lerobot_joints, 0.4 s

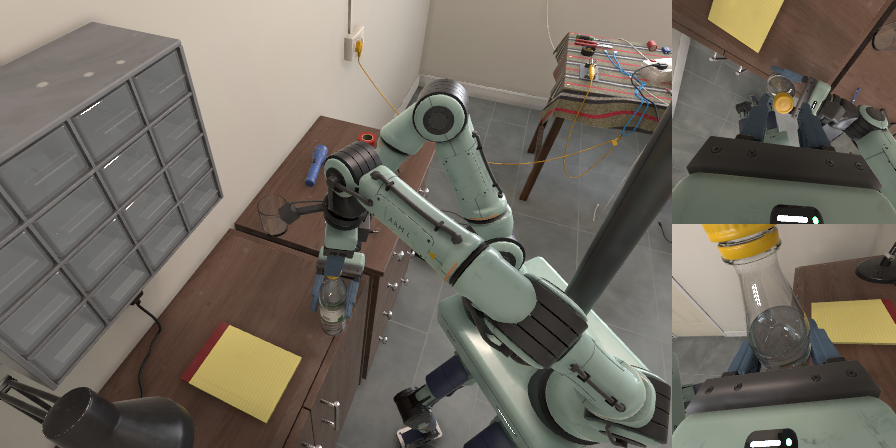R joints 21 5 -15 134 75 65 25, 296 -200 925, 54 77 -34, 82 -58 0, 60. L joints -44 44 31 58 -39 91 -137, 285 -214 1070, 9 -11 -99, -42 -90 6, 42. Torso joints 269. Camera 457 218 1668, -26 -63 -74, -93 38 0
{"right_j1.pos": 21.3, "right_j2.pos": 5.5, "right_j3.pos": -15.1, "right_j4.pos": 133.6, "right_j5.pos": 74.6, "right_j6.pos": 64.8, "right_j7.pos": 24.7, "right_grip.pos": 64, "left_j1.pos": -44.3, "left_j2.pos": 43.9, "left_j3.pos": 30.7, "left_j4.pos": 58.2, "left_j5.pos": -38.9, "left_j6.pos": 90.7, "left_j7.pos": -136.6, "left_grip.pos": 45, "t1.pos": 268.9}

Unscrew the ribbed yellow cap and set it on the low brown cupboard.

{"right_j1.pos": 21.2, "right_j2.pos": 5.3, "right_j3.pos": -15.1, "right_j4.pos": 133.7, "right_j5.pos": 74.5, "right_j6.pos": 64.8, "right_j7.pos": 24.9, "right_grip.pos": 60, "left_j1.pos": -46.3, "left_j2.pos": 51.6, "left_j3.pos": 29.0, "left_j4.pos": 48.0, "left_j5.pos": -38.6, "left_j6.pos": 99.6, "left_j7.pos": -139.5, "left_grip.pos": 45, "t1.pos": 268.9}
